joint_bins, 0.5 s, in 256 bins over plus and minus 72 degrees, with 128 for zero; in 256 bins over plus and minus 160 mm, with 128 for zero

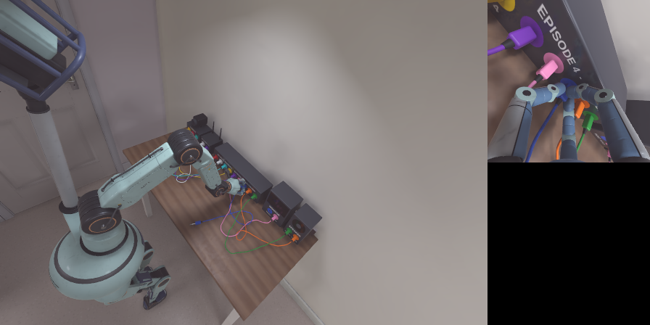R joints 11 44 109 -12 -38 66, 634 -102 859, 83 -4 -55, 24 -87 43, 6, tips 0 -14 145, 4 1 141, -12 7 145. Torso joints 269. Base. Camera -31 -554 1889, 56 41 -72, 72 -67 18

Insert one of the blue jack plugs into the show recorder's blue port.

128 126 133 128 125 127 6 128 128 128 128 128 128 128 128 128 128 128 128 128
